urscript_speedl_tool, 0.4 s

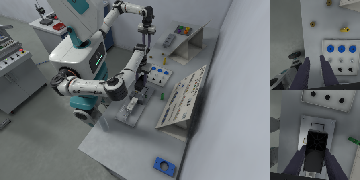R 13 725 662, -1 100 -1, 88 0 -47, 49. L 67 665 1000, 0 100 -1, 92 0 -39, 29. Base. Camera 872, -3 77 63, 100 4 0

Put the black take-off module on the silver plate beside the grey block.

speedl(in_tool([0.034, -0.001, 0.068, 0.00, 0.00, -0.01]), a=5) # right
rq_move(178) # right
speedl(in_tool([0.000, 0.000, 0.000, 0.00, 0.00, 0.00]), a=5) # left
rq_move(198) # left
set_base([0.000, 0.000, 0.000])
